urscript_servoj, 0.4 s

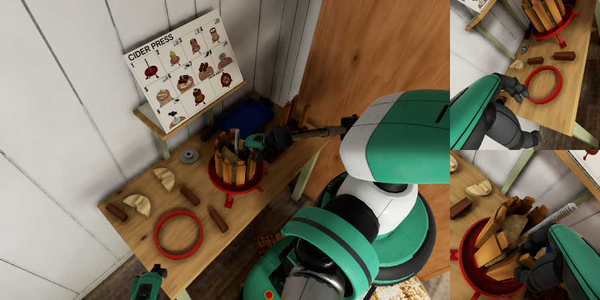R joints 40 32 -58 122 18 -93 60, 425 -49 264, 0 -1 -100, 100 5 0, 13, tips 16 32 124, 24 60 125, 7 59 126, -10 43 56, -22 41 51. L joints 72 111 -97 99 144 -50 -89, 302 500 261, 9 -8 -99, -68 72 -12, 58, tips 15 -10 124, 24 -83 125, 6 -83 125, -10 -40 66, -21 -39 60. Torso joints 342. Base. Camera 38 474 1168, 43 -42 -80, -71 -71 -1
servoj([0.6941, 0.5635, -1.0051, 2.1314, 0.3069, -1.6253, 1.0515]) # right
rq_move(221) # right
set_thumb([0.016, 0.032, 0.124]) # right
set_index([0.024, 0.060, 0.125]) # right
set_middle([0.007, 0.059, 0.126]) # right
set_ring([-0.010, 0.043, 0.056]) # right
set_little([-0.022, 0.041, 0.051]) # right
servoj([1.2541, 1.9441, -1.6937, 1.7333, 2.5163, -0.8762, -1.5606]) # left
rq_move(102) # left
set_thumb([0.015, -0.010, 0.124]) # left
set_index([0.024, -0.083, 0.125]) # left
set_middle([0.006, -0.083, 0.125]) # left
set_ring([-0.010, -0.040, 0.066]) # left
set_little([-0.021, -0.039, 0.060]) # left
set_torso([0.342])
set_base([0.000, 0.000, 0.0000])

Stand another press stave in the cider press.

servoj([0.6783, 0.5650, -1.0168, 2.1170, 0.2876, -1.6010, 1.0561]) # right
rq_move(255) # right
set_thumb([0.017, 0.048, 0.119]) # right
set_index([0.023, 0.053, 0.123]) # right
set_middle([0.005, 0.048, 0.121]) # right
set_little([-0.021, 0.041, 0.051]) # right
rq_move(101) # left
set_thumb([0.015, -0.011, 0.124]) # left
set_little([-0.021, -0.039, 0.059]) # left
set_base([0.000, 0.000, 0.0001])
